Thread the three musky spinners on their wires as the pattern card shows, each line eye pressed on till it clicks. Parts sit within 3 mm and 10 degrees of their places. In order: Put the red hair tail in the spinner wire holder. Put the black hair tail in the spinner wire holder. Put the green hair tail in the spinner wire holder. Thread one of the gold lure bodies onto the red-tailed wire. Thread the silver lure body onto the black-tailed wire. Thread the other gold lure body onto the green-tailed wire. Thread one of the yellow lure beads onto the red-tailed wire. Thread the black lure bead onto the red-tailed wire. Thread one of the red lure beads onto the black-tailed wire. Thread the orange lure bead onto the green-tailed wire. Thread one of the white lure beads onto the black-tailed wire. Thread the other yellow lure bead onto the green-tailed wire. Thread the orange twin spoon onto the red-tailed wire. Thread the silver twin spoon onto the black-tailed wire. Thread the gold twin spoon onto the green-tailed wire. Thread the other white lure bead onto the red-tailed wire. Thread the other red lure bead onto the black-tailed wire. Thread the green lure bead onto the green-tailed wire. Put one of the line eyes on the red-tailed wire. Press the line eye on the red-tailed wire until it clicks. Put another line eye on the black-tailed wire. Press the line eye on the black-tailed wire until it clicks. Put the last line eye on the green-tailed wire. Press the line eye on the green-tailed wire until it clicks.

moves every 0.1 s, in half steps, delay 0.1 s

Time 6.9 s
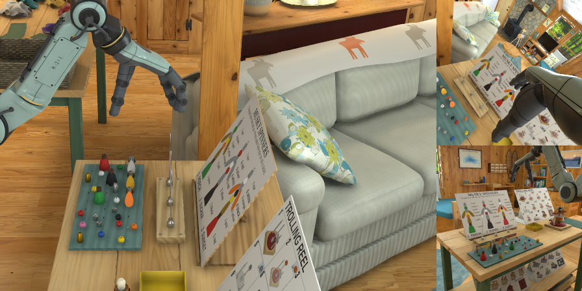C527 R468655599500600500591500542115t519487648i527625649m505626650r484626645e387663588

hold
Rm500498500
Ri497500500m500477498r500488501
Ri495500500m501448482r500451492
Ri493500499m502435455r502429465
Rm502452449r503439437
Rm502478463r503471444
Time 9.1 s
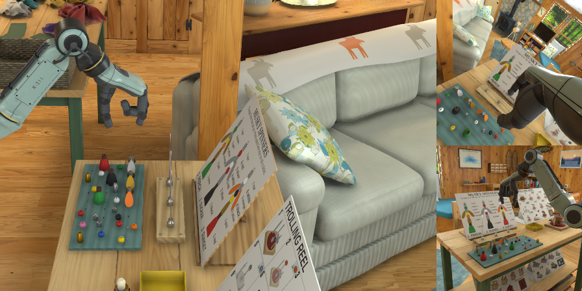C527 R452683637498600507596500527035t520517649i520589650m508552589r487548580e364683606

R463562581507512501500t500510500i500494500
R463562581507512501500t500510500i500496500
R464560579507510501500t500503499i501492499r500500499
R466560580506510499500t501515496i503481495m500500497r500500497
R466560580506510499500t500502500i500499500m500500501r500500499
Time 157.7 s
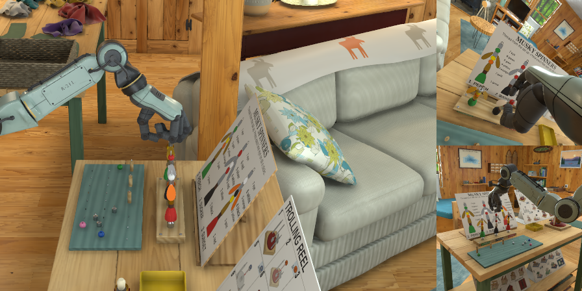C527 R473702645500600500599500484012t522534629i523579631m508552589r487548580e367679619

R450540562499536502500
R451544561499536502500
R451544561500536500500
R448546564500536500500
R447548565499536502500
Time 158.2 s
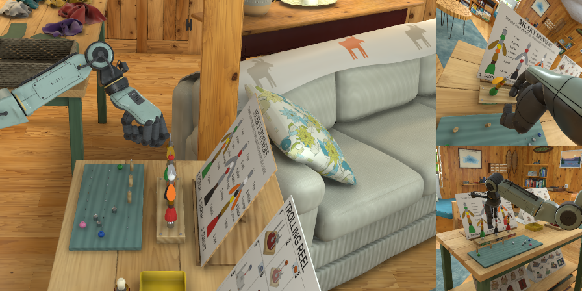C527 R459714662500600501587500450012t522534629i523579631m508552589r487548580e360680630

R447552565499534502500
R448556564500532500500
R455554559500528500500
R460548550500522500500
R470538537502514501500
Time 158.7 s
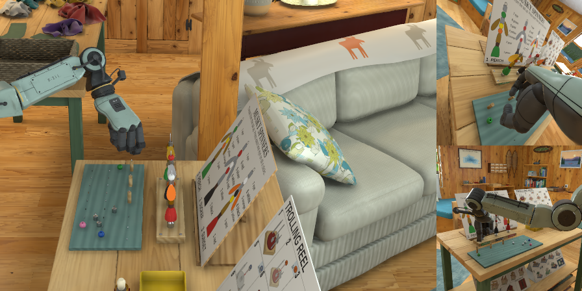C527 R445728679500600500568499427012t522534629i523579631m508552589r487548580e357675642

R480526525502508501500
R490512512
R496504505500502500500
R500500500
hold
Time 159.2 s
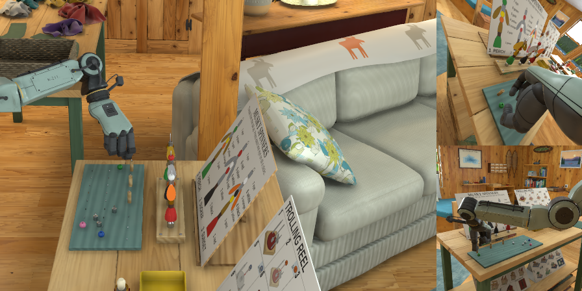C527 R441733684500600500564500423012t522534629i523579631m508552589r487548580e357674645

hold
hold
R500520497
R500538497502500501500
R500544497
R501538498
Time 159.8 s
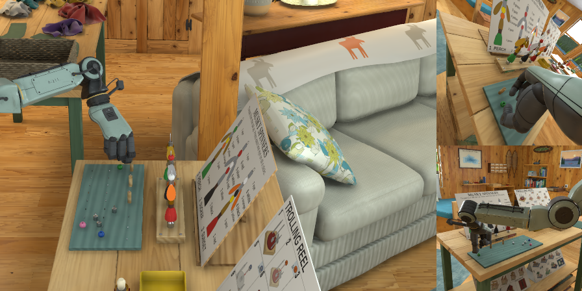C527 R441739684500600500563501423012t522534629i523579631m508552589r487548580e358673645

R500528500
R500516500t500501500i500498500
R500508500t500505500i501494500
R500504500
Ri501494500
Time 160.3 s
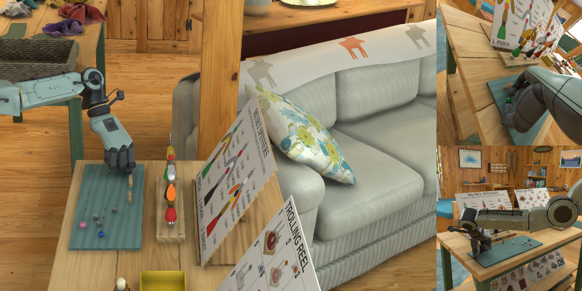C527 R442744683500600500563501423008t522537629i524575631m508552589r487548580e358673645

R499502502i500494500
Rt500501500i500495500
Rt500497500i500499500
Rt500500499i500498499m500500499r500500499
Rm500500497r500500497
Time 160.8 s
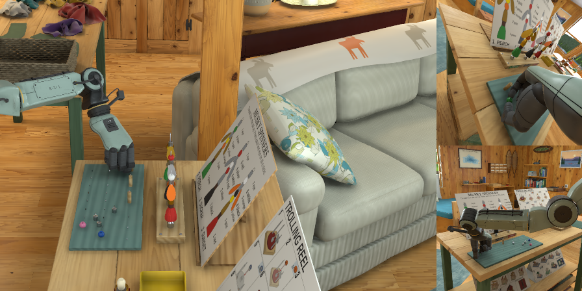C527 R442744684500600501563501423005t522537629i524570631m508552589r487548580e358673645

R500500500t501503499i501497499m500500496r500500496
R500488500499498502500i501497499m500500496
R501472498500496500500m500500496r500500497
R509450492500490500500t500503499i500497499m500500497r500501497
R520432485500482500500m500500497
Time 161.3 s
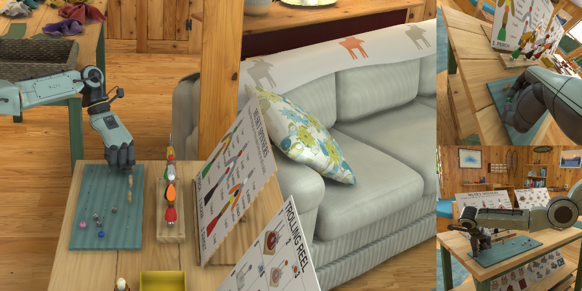C527 R442740683499600500565501424003t522538629i525569631m508552583r487548575e357675643

R536418478500474500500r500501498
R545418470500468500500
R550422471500464500500
R548426472500464500500
R547436474500464500500
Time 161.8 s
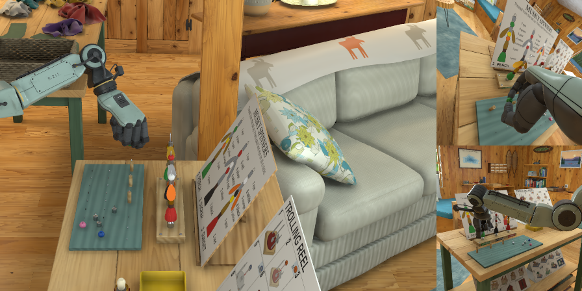C527 R453719677499600500584501446003t522538628i524569631m508552581r487549572e359677636

R546446475500464500500
R547454474500464500500
R547462474501464498500
R547468471501464498500
R549470468501464498500
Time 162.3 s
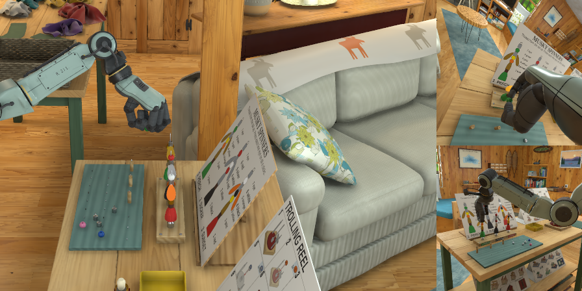C527 R465706670499600500598501478003t522538628i524569631m508552581r487549572e366676629

R553468463501466498500
R554466462500468500500
R544468468500476500500
R529476477501486498500
R513488490501494498500
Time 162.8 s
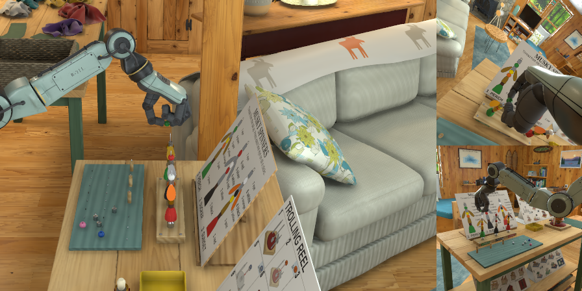C527 R478697660499600500600501506003t522538628i524569631m508552581r487549572e375670623

hold
hold
R500500500
hold
hold
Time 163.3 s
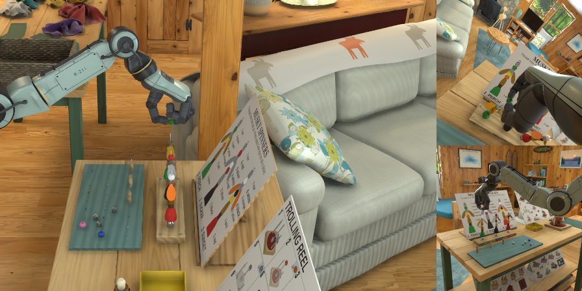C527 R479696660500600500600500508003t522538628i524569631m508552581r487549572e376670623

hold
hold
R500510500501500486500
R498522499503500474500
R494528498504500470500
R496526499503500471500
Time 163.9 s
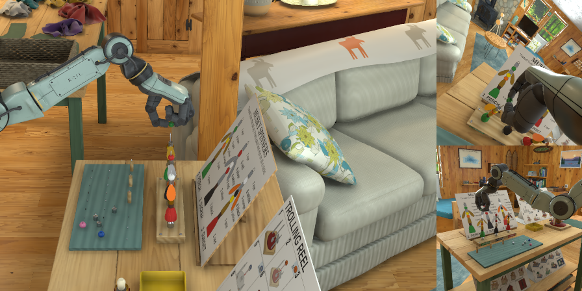C527 R480698660509600501599491507003t522538628i524569631m508552581r487549572e371675622

R496526502501500483500
R499522502
R502512501
hold
hold
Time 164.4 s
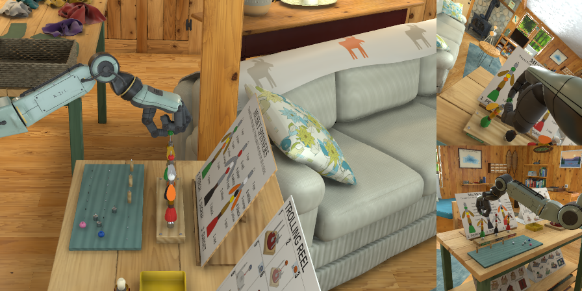C527 R480704660522597502597478507003t522538628i524569631m508552581r487549572e363681619

hold
R500510500
R500520500t500502500
R498522499t500501500i500499500
R498518499t500499500i500501500
